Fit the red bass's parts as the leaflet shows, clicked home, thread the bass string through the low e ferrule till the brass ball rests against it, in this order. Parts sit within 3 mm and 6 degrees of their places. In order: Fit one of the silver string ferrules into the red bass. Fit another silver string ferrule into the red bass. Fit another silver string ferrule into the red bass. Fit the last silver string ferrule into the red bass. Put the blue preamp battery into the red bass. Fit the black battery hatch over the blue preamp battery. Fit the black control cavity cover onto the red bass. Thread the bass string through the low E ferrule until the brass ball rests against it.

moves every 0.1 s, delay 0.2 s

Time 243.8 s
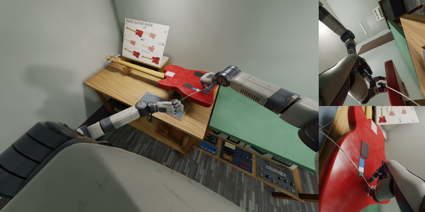C553 R577625378534591523446500584005t515532624i516561625m506543574r490541565l478539559e610567275 L532628349577508563437526573005t517468606i518439608m507456574r490460566l478461559e411623293 E526553

hold
hold
Rt500504500i500496500
hold
Rt500504500i500495500
Rt500504500i500495500
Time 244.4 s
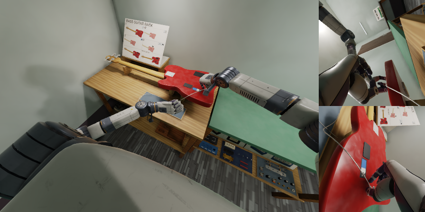C553 R576626377535591523445500584001t515535624i516559625m506543574r490541566l478539560e611567275 L532628349577508563437526573005t517468606i518439608m507456574r490460566l478461559e411623293 E526553

Ri500495500
Rt500504500i501495500
Rt500504500i501495499
Rt500504500i501494498
Rt500505500i501494498
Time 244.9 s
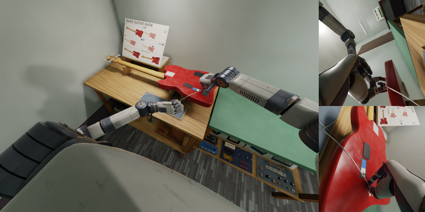C553 R576626377535591523445500584000t515539624i517553626m506543574r490541566l478539560e611567275 L532628349577508563437526573005t517468606i518439608m507456574r490460566l478461559e411623293 E526553

Rt500506500i501496499
Rt500506499
Rt500507499i500495499
Rt500506497
Rt501514495i502486495m500500498r500500498l501501498
